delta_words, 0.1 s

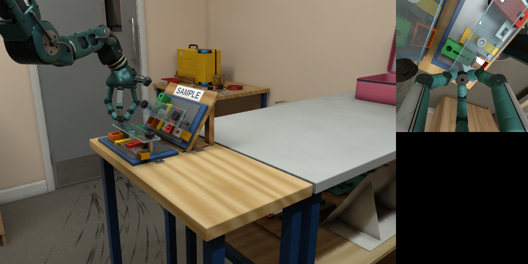R -245 266 1047, -9 99 -6, -80 -10 -59, 21, tips 0 -19 152, 16 10 152, -16 9 152. Base. Camera 1192, 0 29 96, 100 1 0

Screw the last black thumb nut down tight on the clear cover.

R right 1 up 1 near 1 cw 26 close 15t500508496i485493492m515496493 B500500500
